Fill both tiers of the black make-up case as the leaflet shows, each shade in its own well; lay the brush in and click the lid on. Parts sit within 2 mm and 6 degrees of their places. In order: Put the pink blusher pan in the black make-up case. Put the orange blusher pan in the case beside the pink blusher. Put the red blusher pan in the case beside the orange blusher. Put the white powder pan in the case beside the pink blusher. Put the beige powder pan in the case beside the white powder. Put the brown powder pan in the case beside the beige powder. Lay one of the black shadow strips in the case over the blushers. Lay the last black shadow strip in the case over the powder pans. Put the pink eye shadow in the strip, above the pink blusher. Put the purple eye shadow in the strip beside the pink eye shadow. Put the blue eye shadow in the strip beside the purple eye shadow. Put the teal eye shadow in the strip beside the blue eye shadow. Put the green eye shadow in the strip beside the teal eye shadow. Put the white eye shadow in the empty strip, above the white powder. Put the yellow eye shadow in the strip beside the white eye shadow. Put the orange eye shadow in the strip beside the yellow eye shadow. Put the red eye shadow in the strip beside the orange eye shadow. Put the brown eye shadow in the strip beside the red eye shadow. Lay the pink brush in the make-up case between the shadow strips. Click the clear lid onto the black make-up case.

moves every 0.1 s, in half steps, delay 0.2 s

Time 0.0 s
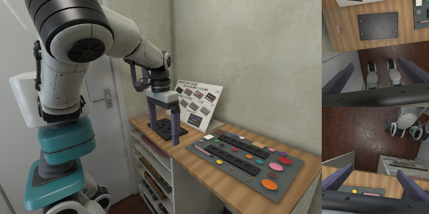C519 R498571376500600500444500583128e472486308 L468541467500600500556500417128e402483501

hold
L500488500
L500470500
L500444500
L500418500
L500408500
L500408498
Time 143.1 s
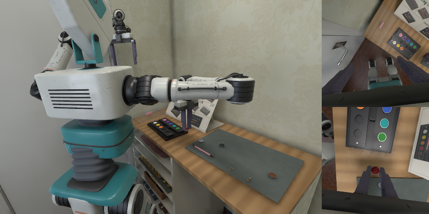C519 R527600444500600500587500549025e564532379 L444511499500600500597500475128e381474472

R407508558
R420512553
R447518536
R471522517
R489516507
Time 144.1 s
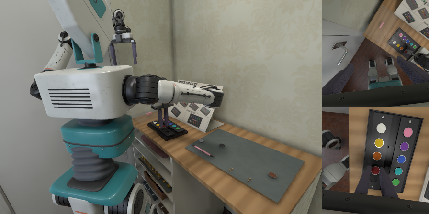C519 R498605464500600500587500549025e556549417 L444511500500600500597500475128e381473472

R502520500
R502516500
R500514500
R500512500
R500508500
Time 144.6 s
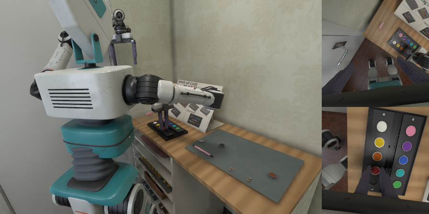C519 R498609464500600500587500549025e556550416 L444511500500600500597500475128e381473472

hold
hold
R500500500500500500510
R500500500500500500507
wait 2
R502490500
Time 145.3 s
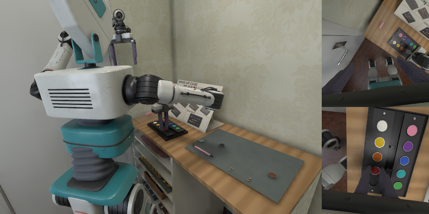C519 R498610464500600500587500549030e556551416 L444511500500600500597500475128e381473472

R503472497
R519460485
R544458462
R569468444
R582484432
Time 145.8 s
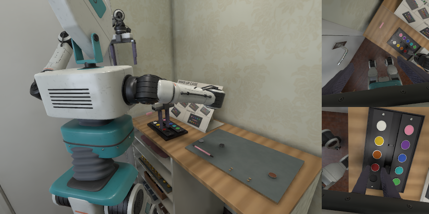C519 R500605462500600500587500549032e557548414 L444511500500600500597500475128e381473472

R589494427
R591498424
R593498424
R593500424
R591500424e462424386
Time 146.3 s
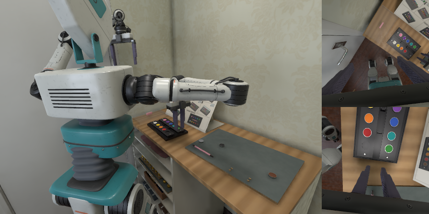C519 R523600444500600500587500549032e564533381 L444511500500600500597500475128e381473472

R590500422e452438396
R590500420
R587500419
R585500417
R584498416e452474446
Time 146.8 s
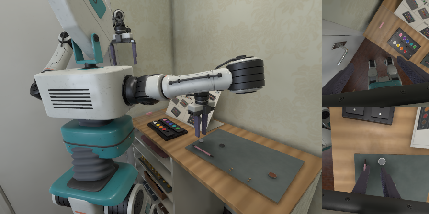C519 R548600422499600501587500549032e553513349 L444511500500600500597500475128e381474472

R581498412e456484453
R579500411e460486462
R577500411e469494473
R577500411e476500477
R577502409e484502485
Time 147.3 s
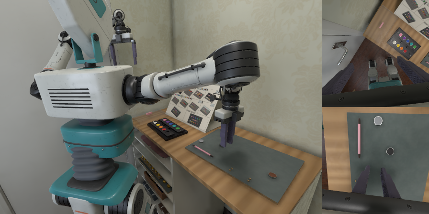C519 R570600398499600501587500549032e539506335 L444511499500600500597500475128e381473472

R577502409e491508490
R572506416e499514494
R566514424e506518499
R548524445
R526530471
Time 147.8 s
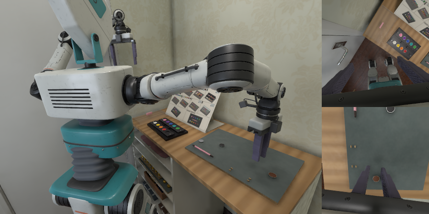C519 R590601375499600501587500549032e535508330 L444511500500600500597500475128e381474472

R510526491
R503512497
hold
hold
hold
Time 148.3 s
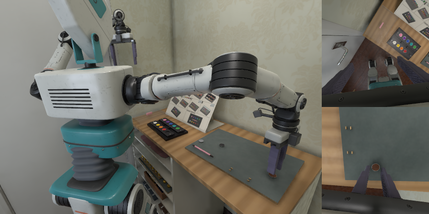C519 R598607365500600501587500549032e537511331 L444511500500600500597500475128e381474472

R499516502
R499532502
R500532502
R500522500500500500484
R500510500
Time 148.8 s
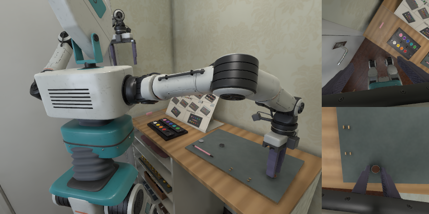C519 R598612365500600500587500549032e538512332 L444511500500600500597500475128e381474472

hold
hold
hold
hold
R500496500
R499478502
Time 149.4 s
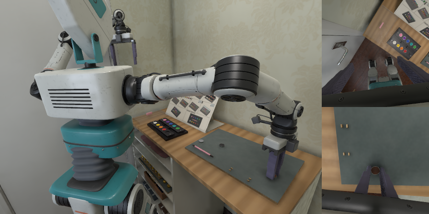C519 R598614365500600500587500549025e539513332 L444511500500600500597500475128e381474472

R494458508
R478448526e484478492
R456450548e481478490
R437464569e486480495
R426482584e497484503
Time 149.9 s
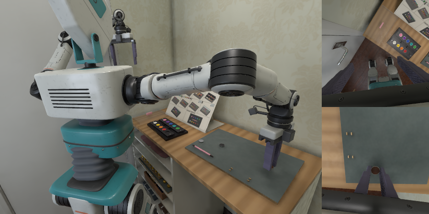C519 R595604369500600500587500549025e537509331 L444511499500600500597500475128e381473472

R421494589e507488511
R420500592e516494517
R418500592e524500523
R417500590e532506529
R417500588e538512536
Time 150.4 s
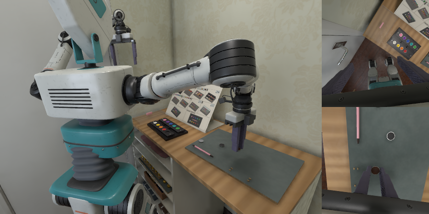C519 R574600393500600500587500549025e537505333 L444511499500600500597500475128e381473472

R414500587e544518545
R412502585e550528552
R411502582e555538563
R408500578e556548577
R406500577e555560590
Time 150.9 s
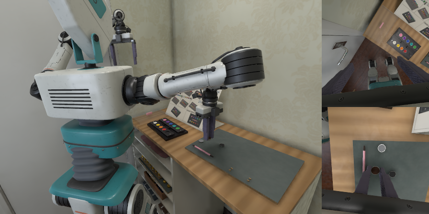C519 R550600417500600500587500549025e548509344 L444511500500600500597500475128e381474472

R406500577
R405500575
R403502575
R403504575
R410506569e491566638
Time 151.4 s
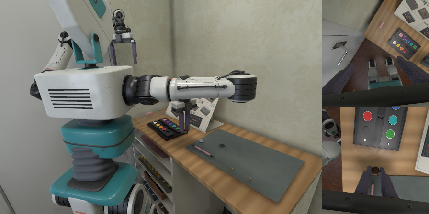C519 R524600439500600500587500549025e563528372 L444511499500600500597500475128e381474472

R420510561e478552619
R446518542e479536575
R470524522
R490514509
R498504500
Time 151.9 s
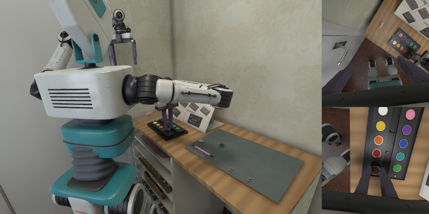C519 R504604455500600499587500549025e561545406 L444511500500600500597500475128e381473472

hold
hold
R500510500
R500518498
R500520498
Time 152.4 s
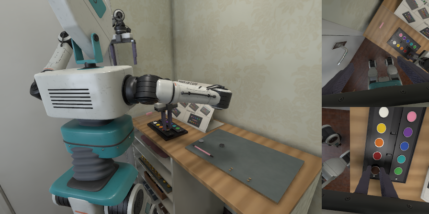C519 R503605455500600500587500549025e560547407 L444511500500600500597500475128e381473472

R500518500
R500514502
R500512500
hold
hold
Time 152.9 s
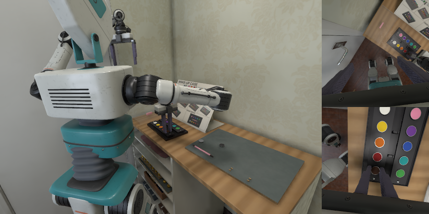C519 R503610455500600500587500549025e560548406 L444511500500600500597500475128e381473472

hold
R500500500500500500510
R500500500500500500507
hold
hold
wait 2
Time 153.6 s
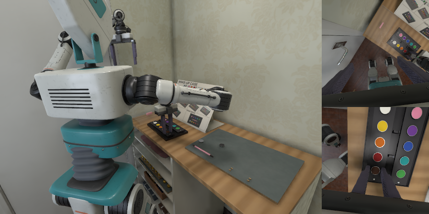C519 R503610455500600500587500549035e560549406 L444511500500600500597500475128e381473472

R502490500
R503470497
R519458485500500500484
R546456468
R570468448500498500500
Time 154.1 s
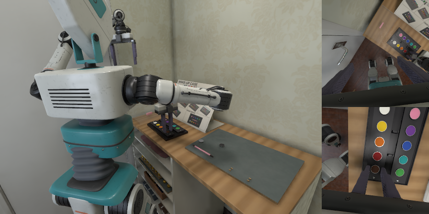C519 R504609455500600500587500549032e560547406 L444511500500600500597500475128e381473472

R585486434500494500500
R588496423498492500500
R587498417498494500500
R581500410500494500500
R573500402500494498500e440410366
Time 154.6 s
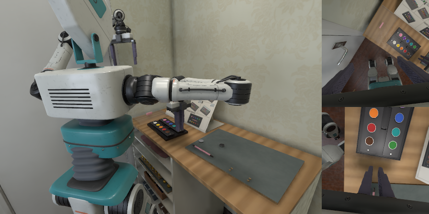C519 R523600439500600500585500552016e564531377 L444511499500600500597500475128e381474472

R563504404500494498500
R553514415
R540524435
R521530466
R507526488
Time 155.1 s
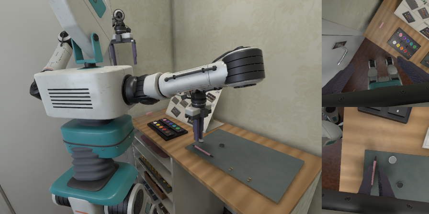C519 R540601416500600501583500556016e548508344 L444511499500600500597500475128e381473472

hold
R500502500
R500500500
hold
R500510500500498500500
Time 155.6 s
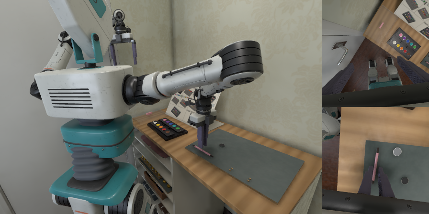C519 R544607409500600500583500556016e546506342 L444511500500600500597500475128e381473472

R498530500
R498536500
R500528500
R500516500500500500484
hold
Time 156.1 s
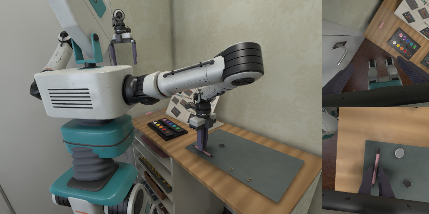C519 R543611409500600500582500557016e548507345 L444511499500600500597500475128e381473472

hold
hold
hold
hold
R500488500
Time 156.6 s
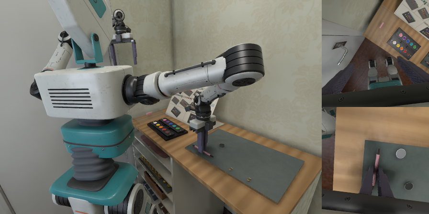C519 R544614410500600500582500557008e549507346 L444511500500600500597500475128e381473472

R499466502
R490448519
R478442546e516524517
R468454578500502500500e546550555
R457474601500504500500e568572592
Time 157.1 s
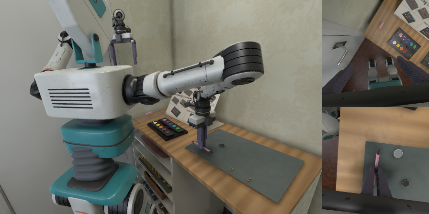C519 R543607411500600500582500557008e547506344 L444511499500600500597500475128e381473472

R450490613500504500500
R444498617500506500500
R439500612500506502500
R434500609502506500500
R427500604502506500500
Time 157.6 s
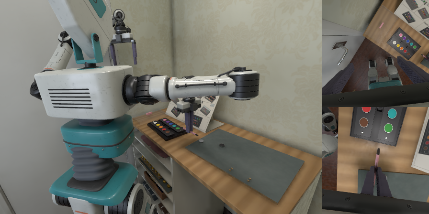C519 R531600438500600499584500554008e563527371 L444511499500600500597500475128e381473472

R419500600502504500500
R420504594502504500500e464538628
R424508585e455528612
R440512566
R463520542502500501500
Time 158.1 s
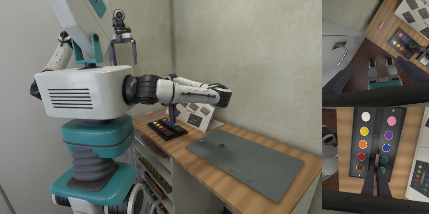C519 R511601467500600499587500550008e559546411 L444511500500600500597500475128e381473472

R484518520
R495510505
hold
hold
R500508498
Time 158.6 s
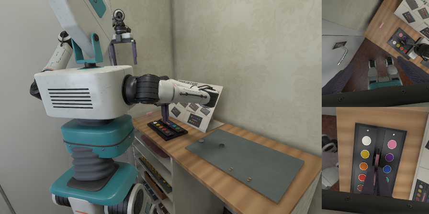C519 R502604477500600500587500549008e552550424 L444511500500600500597500475128e381473472

R500516498
R502520500
R500518500
R500516500
R500514500
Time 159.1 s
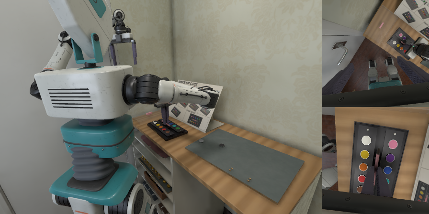C519 R502607477500600500587500549008e552551423 L444511500500600500597500475128e381473472

R500510500
hold
hold
R500500500500500500510
R500500500500500500509
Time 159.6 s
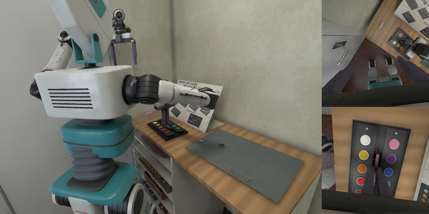C519 R502610477500600500587500549008e552552422 L444511500500600500597500475128e381473472

hold
hold
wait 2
R500496500
R500478500
R496458507500502500503
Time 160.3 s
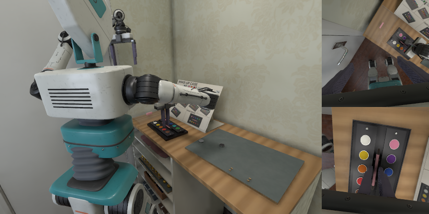C519 R502610477500600500587500549017e552552422 L444511500500600500597500475128e381473472

R482448529500512500500
R470448553500524500500e474468560
R461464567500548500500e462460571
R457480576500572500500e452466572
R454492579500580500500e444480567
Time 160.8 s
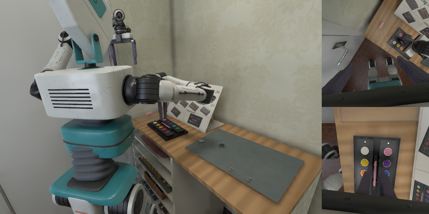C519 R497599486500600500593500536020e549548430 L444511500500600500597500475128e381474472

R454496579500582500500
R453500577502582500500
R454500579502582500500
R455502579502582500500
R454504579502578500500
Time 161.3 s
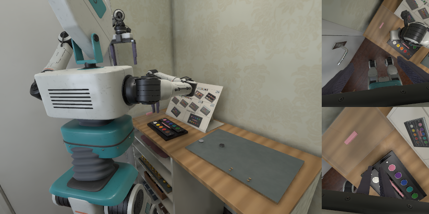C519 R484597507500600499592499460020e533543449 L444511500500600500597500475128e381474472

R454506581504562499500
R455510579504542499500
R469516557504522499500
R483518531
R495514514
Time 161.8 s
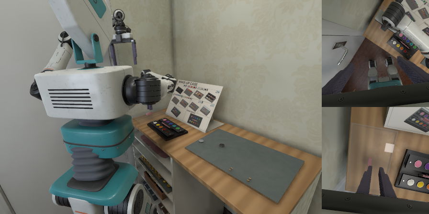C519 R472598529500600499555499417020e508539462 L444511500500600500597500475128e381474472

R499506504
hold
hold
R499530502
R499554504
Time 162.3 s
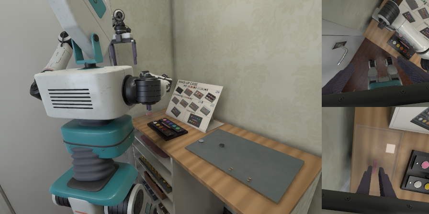C519 R471600531501600500554500416020e502539463 L444511499500600500597500475128e381474472

R499546502500498500500
R500526500500498500480
R500512500
hold
hold
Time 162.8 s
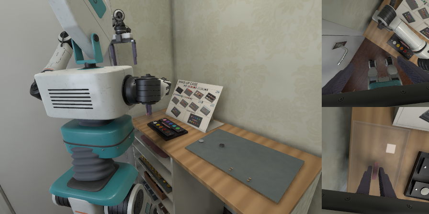C519 R471610532500600500555500417020e501543463 L444511499500600500597500475128e381474472

hold
hold
R500496500
R500480500
R500458500
R501440498
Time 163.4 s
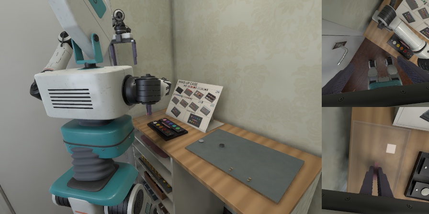C519 R471610532500600500555500416012e501543463 L444511500500600500597500475128e381474472

R506434490500496500500
R516450471500486500500
R529474450498474500500
R541492432499450502500
R546498421499426502500
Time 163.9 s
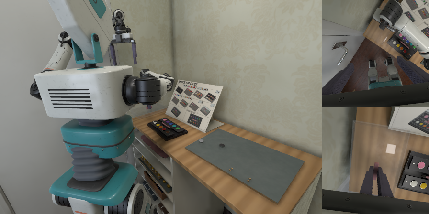C519 R472596529501600501559500419012e507538462 L444511500500600500597500475128e381474472

R549500416498418500500
R547500414498416499500
R547502414498416499500
R549500416498416500500
R549500416496416501500
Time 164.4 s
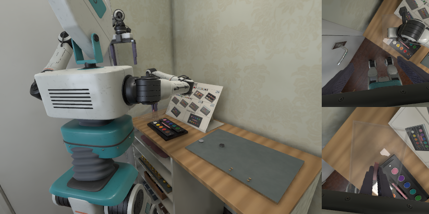C519 R485595508500600501596500473012e532541450 L444511500500600500597500475128e381474472

R549500414498422499500
R546504419498442499500
R540510428498466500500
R527518452498484500500
R515522476
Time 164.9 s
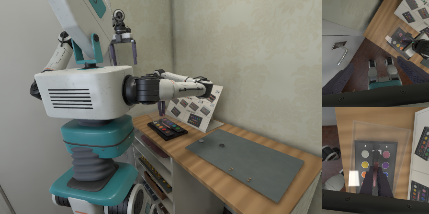C519 R498595484500600501590499543012e550541431 L444511500500600500597500475128e381474472

R504514493
hold
hold
hold
R500510500500502502500
